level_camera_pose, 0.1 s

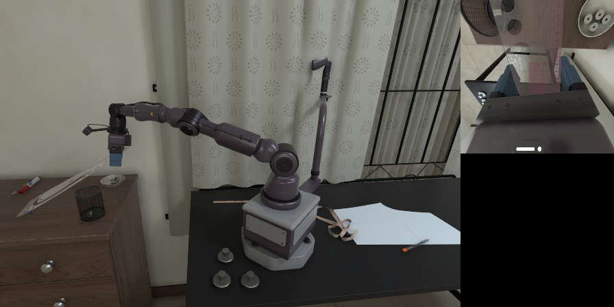R -421 364 885, -16 98 -6, -32 0 95, 71. Camera 607, 0 36 93, 100 -1 0
R395591471484598494468500595071

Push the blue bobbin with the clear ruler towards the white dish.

R398589475486599495466500594066
